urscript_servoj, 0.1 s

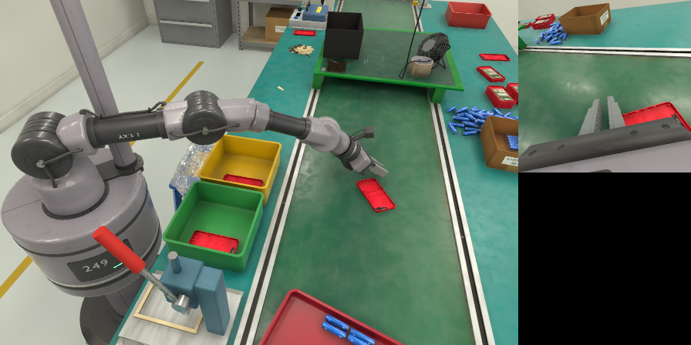R joints -71 80 34 -5 18 -4, 302 805 35, 25 73 -64, 95 -32 0, 14. Torso joints 31. Camera 773 115 736, -64 36 -68, 50 87 -1
servoj([-1.2460, 1.3996, 0.5911, -0.0898, 0.3132, -0.0687])
rq_move(222)
set_torso([0.031])

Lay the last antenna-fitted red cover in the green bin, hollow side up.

servoj([-1.2457, 1.4418, 0.5571, -0.0844, 0.2973, -0.0656])
